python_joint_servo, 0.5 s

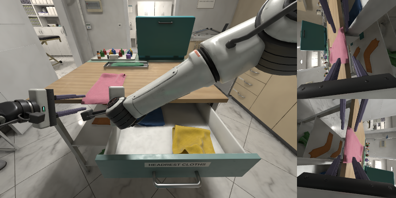R joints 123 -9 -125 97 -140 49 39, 573 161 828, 82 38 -43, 47 1 88, 46. L joints 119 84 -125 118 -113 21 -53, 569 305 821, 82 -37 -43, -47 0 -88, 47. Torso joints 130. Base. Head 0 34. Camera 159 0 1118, 83 0 -56, 0 -100 0
right.servo_j([2.155, -0.152, -2.182, 1.686, -2.436, 0.853, 0.685])
right.gripper.move(0.046)
left.servo_j([2.082, 1.470, -2.183, 2.067, -1.980, 0.365, -0.925])
left.gripper.move(0.047)
torso.move(0.130)
base.move(0.000, 0.000, 0.000)
head.move(-0.001, 0.595)

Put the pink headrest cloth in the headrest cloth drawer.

right.servo_j([2.148, -0.147, -2.188, 1.633, -2.415, 0.811, 0.641])
right.gripper.move(0.030)
left.servo_j([2.077, 1.413, -2.170, 2.009, -1.926, 0.356, -0.948])
left.gripper.move(0.023)
head.move(-0.001, 0.597)
